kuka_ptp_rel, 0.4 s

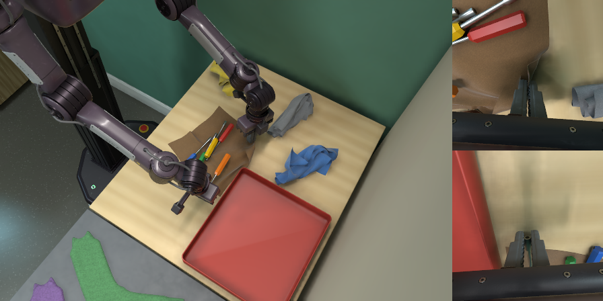R joints 17 -2 -1 54 -23 -69 -70, 512 -140 827, 1 16 -99, -100 -4 -2, 9. L joints 23 -5 -7 47 -8 -70 -6, 533 113 831, -1 -8 -100, 37 92 -8, 2. Torso joints 946. Base. Camera 799 -510 1957, -24 42 -88, 85 53 2

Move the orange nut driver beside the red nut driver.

R: GRIP(0.0)
L: PTP_REL {A1 1.87, A2 -0.03, A3 -0.09, A4 -4.16, A5 0.29, A6 2.39, A7 -0.33}
L: GRIP(0.0)
